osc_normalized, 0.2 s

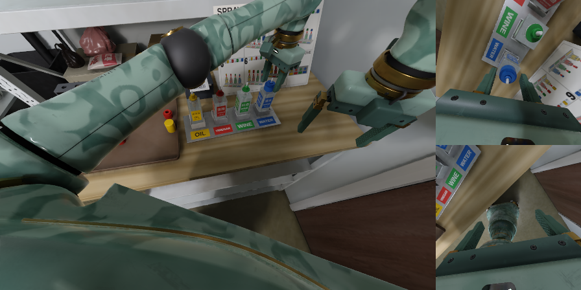R 398 -156 201, -1 0 -100, 0 -100 0, 110. L 612 -17 140, -1 -1 -100, 67 74 -1, 50. Base. Head 18 60. Camera 154 21 457, 48 15 -87, 31 -95 0

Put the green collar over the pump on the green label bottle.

[0.000, 0.000, 0.000, 0.000, 0.000, 0.000, -1.00, -0.003, 0.004, 0.208, 0.000, 0.000, 0.000, 0.08, 0.000, 0.000, 0.000, 0.000, 0.000]
